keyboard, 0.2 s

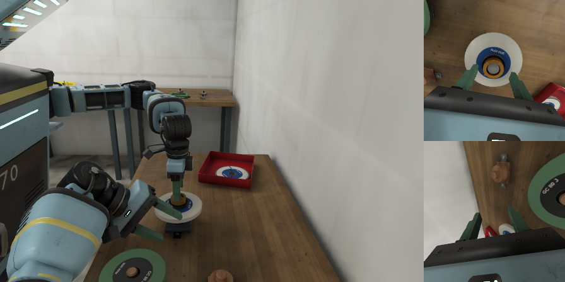R -90 406 485, 72 65 24, -61 76 -21, 59. L -91 449 701, 1 100 0, 0 0 100, 69. Camera 572, 1 37 93, 100 -3 0

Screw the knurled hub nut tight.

L> a9 r24 w16 k1 l4 z8
